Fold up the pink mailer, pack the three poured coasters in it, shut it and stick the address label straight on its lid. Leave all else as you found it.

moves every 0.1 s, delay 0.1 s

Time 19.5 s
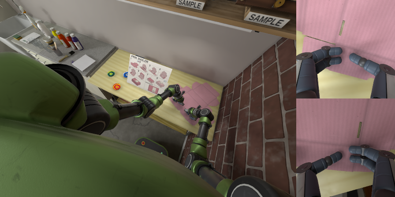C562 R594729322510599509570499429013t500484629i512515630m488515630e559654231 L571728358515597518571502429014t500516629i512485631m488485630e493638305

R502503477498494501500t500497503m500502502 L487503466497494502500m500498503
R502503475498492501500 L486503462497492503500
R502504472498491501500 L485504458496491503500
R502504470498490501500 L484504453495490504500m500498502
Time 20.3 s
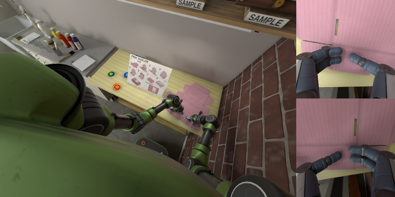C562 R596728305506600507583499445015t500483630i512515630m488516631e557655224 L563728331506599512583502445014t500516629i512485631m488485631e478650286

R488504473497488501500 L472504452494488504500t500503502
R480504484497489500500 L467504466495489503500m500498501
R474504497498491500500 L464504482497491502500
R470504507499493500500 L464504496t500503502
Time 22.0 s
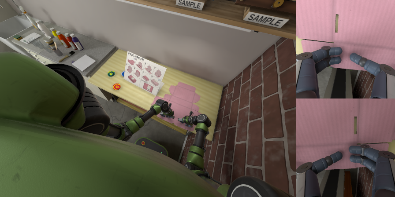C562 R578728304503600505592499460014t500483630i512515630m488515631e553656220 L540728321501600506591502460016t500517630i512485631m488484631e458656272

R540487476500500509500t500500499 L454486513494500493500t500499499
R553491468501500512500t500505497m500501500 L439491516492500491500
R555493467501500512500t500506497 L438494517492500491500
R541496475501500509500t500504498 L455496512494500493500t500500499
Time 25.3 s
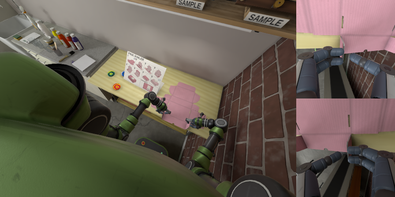C562 R583713299472595514586532459011t500483629i512512628m488511628e556656222 L533713323528595487586469459011t500517629i512488628m488488628e453656267

R466519514504500508500i500504503m500503503 L533519483496500492500i500497503m500497503
R469524514504500507500i500504502m500504502 L530524485497500492500i500496503m500496502
R475526511504501506500m500504501 L524526487498499493500i500496502m500496501
R485516506504502499500i500503501m500504501 L513517492503498497500i500496502m500497501
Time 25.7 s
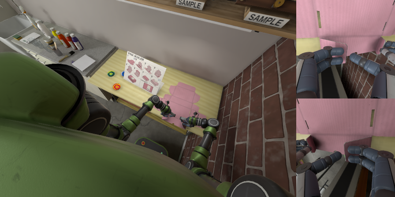C562 R571719305461590519581543461013t500483629i512513630m488513630e555656222 L545719317539590481581457461013t500517629i512488630m488487630e455656269

R496502500504504490500 L502503498510496503500
R504492496504504483500 L494493501515496507500i500497501
R508489493504505480500 L489489503518496509500i500498500
R511490493505504480500 L487490504519496509500i500500499
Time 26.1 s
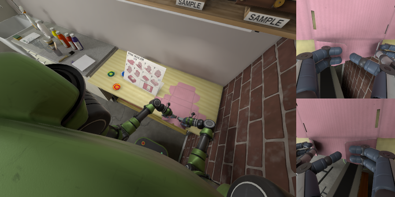C562 R569721305471593524584537460015t500483629i512516631m488516631e552656218 L546721316536593492584464460015t500517629i512484631m488485630e453656268

R513492493507504480500 L485491506519496508500m500499500
R517494492509504482500 L483493508519496504500
R520496490511504485500 L480496510518496501500m500499501
R524498488513504488500 L476498511518496498500m500499501
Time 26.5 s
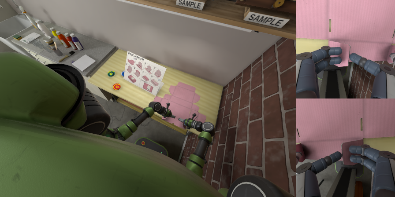C562 R574719304491595531588522458015t500483629i512516631m488516631e546655210 L542719319529595512588478457015t500517629i512484630m488485630e448655262

R524500488513503491500 L475500511516496496500
R518500491510503494500 L481500508512497496500
Rm500499500
hold
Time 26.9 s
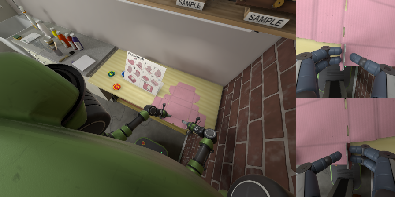C562 R583718301503590544589518457015t500483629i512516631m488516631e541654205 L534718324532590531589483458016t500517629i512484630m488484631e441654256

Rt500504500i500495500m500496500 Lt500496500i500504500m500505499
Rt500505500m500495500 Lt500495500i500505500
Rt500505500i500495500m500495500 Lt500495500i500505500m500505500
R499500499t500505500i500495500m500495500 L499500499t500495500i500505500m500505500
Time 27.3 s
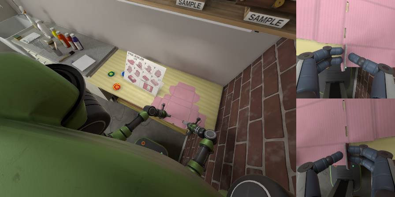C562 R583718300504589545589518457009t500486629i512513631m488513631e540654205 L534718324532589532589483458010t500514630i512487631m488487631e440654254

Rt500505500i500495500m500495500 Lt500495500i500505500m500505500
Rt500505500i500494500m500495500 Lt500495500i500505500m500505500
Rt500502499i500498499m500498499 Lt500500499i500505500m500500499
Rt500507494i500495496m500494495 Lt500495496i500503498m500505497
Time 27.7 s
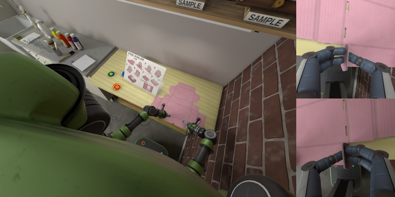C562 R583718300504589545589517457000t500491630i512507632m488509632e540654205 L534718324532589532589483458000t500509630i512492631m488491632e440654255

Rt500512490i500491493m500490493 Lt500490492i500506495m500508494
Rt500513490i500490493m500489493 Lt500485489i500509493m500511493
Ri500489493m500488493
Lt500487491
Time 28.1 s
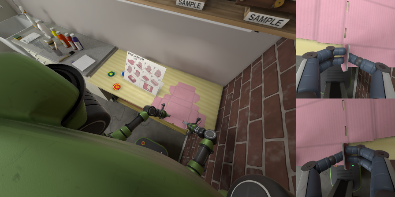C562 R583719300504589545589517457000t500492628i512508630m488509630e540654205 L534719324532589532589484458000t500508628i512492630m488491630e440654254

Li500510494m500512494
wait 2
R500499503495498503500 L503499502493502502500
R501498505488497506500 L504498504487503505500
R502498508483496509500 L505498507482504507500
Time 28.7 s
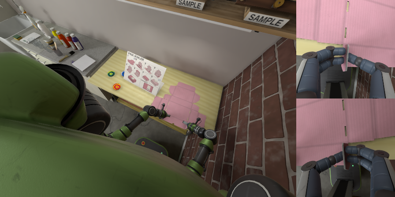C562 R583719300504590544589517457000t500492628i512508630m488509631e541654205 L534719324531590531589484458000t500508628i512492630m488491630e441654255

R503498508481496510500 L505498508481504508500
R503498509480496510500 L504498509480503509500
R503498509480496510500 L504499508479503509500
R503499509479496510500 L505500509479504510500
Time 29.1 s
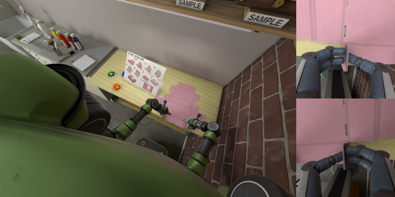C562 R584718303494596526589517458000t500492628i512508629m488509631e549656215 L535718326524596511589483457000t500508628i512492629m488491631e449655263

R504500511479496511500 L506501510479504510500
R506502515480496510500 L508503515480504509500
R508505521481497510500 L510505521481504509500
R512510527485497508500 L513510527484503507500
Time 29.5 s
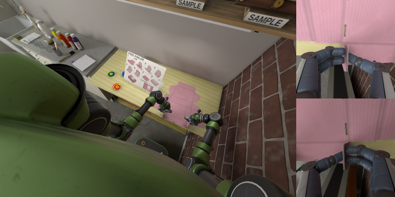C562 R586718306482598503589517458000t500492628i512508629m488508630e560655229 L537718329513598488589483458000t500508628i512491629m488492630e460655277

R513515530489498506500t500509495i500491497m500492496 L514515530488502505500t500491494i500509496m500508495
R510514523t500503499i500497499m500497500 L511514523494501502500t500497498i500503498m500503499
R504510512499499501500t500498501i500500498m500501501 L506510512499501500500t500502501i500500498m500499501
R500503502502500500500t500497501i500502498m500502501 L501503502502500499500t500503501i500499498m500498501
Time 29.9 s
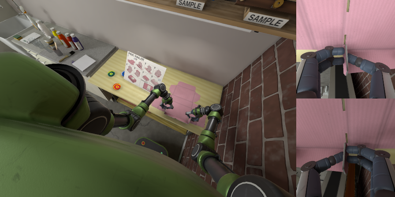C562 R589719313476596489589517457000t500492627i512509631m488508629e571650245 L540719337506596474589483458000t500507627i512490631m488491629e472651292

R498498497504500499500t500499500i500500498m500501500 L498498497504500498500t500502501i500500499m500499501
R498497497505501498500t500499500i500501500m500502500 L498497497505499497500t500502501i500498500m500498501
R500498501506501497500t500495500i500504500m500506500 L500499500506499496500t500505501i500496501m500495501
R504503509509502496500t500494501i500504501m500506500 L504503509508498496500t500506501m500495500
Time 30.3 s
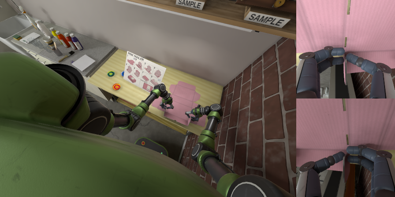C562 R589720314476597491589518458003t500490628i512510629m488510630e569651242 L540720337507597476589483457003t500510628i512489629m488490630e470651290

R509506516511503494500i500504501 L506507517510498495500i500497501m500496500
R517507519513505492500t500497501m500501500 L504508525511498495500
R523506518513508490500 L498507527511498496500
R528504509512512489500 L488504523i500499500
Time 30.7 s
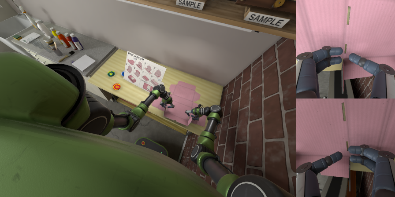C562 R592722318482598502589517457013t500484629i512514630m488516630e568651241 L542722342513598486589483457013t500516629i512486630m488485631e469652289

R530502500510515488500 L480502517505499500500
R530500493509517488500 L474501513
R531499491509518488500 L471500512
R532499489509518488500 L469500513501500502500
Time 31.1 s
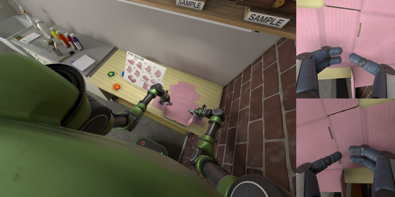C563 R601723321494599515584513447014t500484629i512515630m488515630e566653235 L538724348514599493589484458014t500516629i512485630m488485631e467652289

R532500488509518489500 L468501514
R533500487510518489500 L468501514
R532500486511518490500 L468501514
R532499484511518490500 L467501513
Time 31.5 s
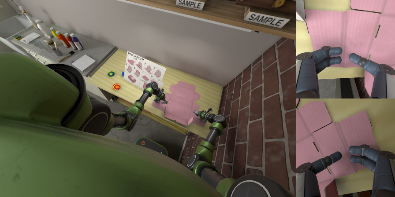C562 R613723317513596525571509431014t500484629i512515630m488515630e562655228 L527724354513599494589486458014t500516629i512485630m488485631e465652290

R532499484511518491500 L467501513
R533499484511518491500 L467501513
R531500485511518491500 L469501513
R522499489508513493500 L478501509
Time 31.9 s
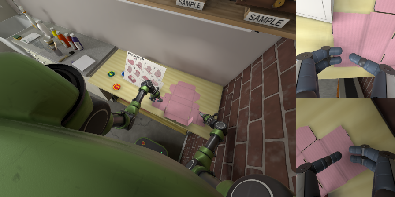C562 R625723312528590533557512419014t500484629i512515630m488515630e557655223 L517724359513599494589486457014t500516629i512485630m488485631e463652291

R512500493
hold
hold
hold
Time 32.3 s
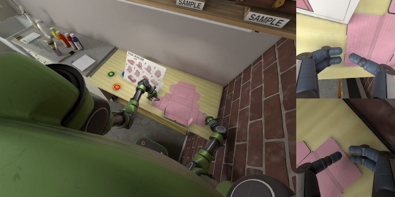C562 R631723310537586535548514413014t500484629i512515630m488515630e555656220 L511725361513599494589486457014t500516629i512485630m488485631e462652292

R499499499
hold
R499500500 L500500500
R501504504 L502503501500500499500
R503508508501499500500 L506508503499499498500
R504511512 L508511504499499497500
